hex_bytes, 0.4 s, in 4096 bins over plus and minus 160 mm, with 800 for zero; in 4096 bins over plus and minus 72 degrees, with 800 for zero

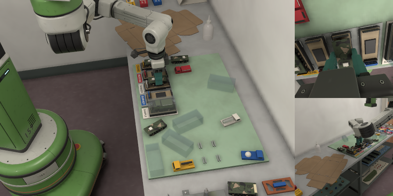R -22 874 977, 0 100 0, 12 0 -99, 38. Base. Camera 935, -6 71 70, 100 8 0

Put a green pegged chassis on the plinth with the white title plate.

8088008868008007F9AF6800800800
